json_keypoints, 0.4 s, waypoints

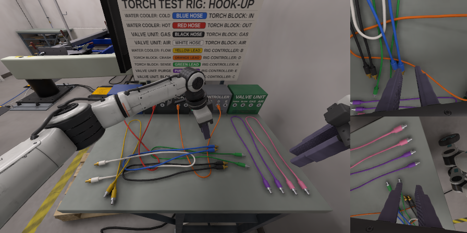R 339 -341 181, 11 17 -98, -85 53 0, 27. L 515 -140 85, 5 -32 -95, 99 15 0, 27. Base. Head -2 41. Camera 155 -2 490, 76 -2 -65, -3 -100 0
{"right": {"points": [325.6, -361.2, 298.8, 358.7, -353.9, 181.3, 318.7, -328.6, 181.1]}, "left": {"points": [509.2, -102.4, 199.1, 538.5, -137.0, 85.5, 491.8, -144.0, 85.4]}, "base": [0.0, 0.0, 0.000], "head": [-0.027, 0.710]}

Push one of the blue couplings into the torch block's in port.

{"right": {"points": [325.6, -361.3, 299.0, 358.7, -353.9, 181.5, 318.7, -328.6, 181.4]}, "left": {"points": [494.8, -139.3, 190.3, 520.9, -176.0, 76.5, 473.7, -179.2, 76.6]}}
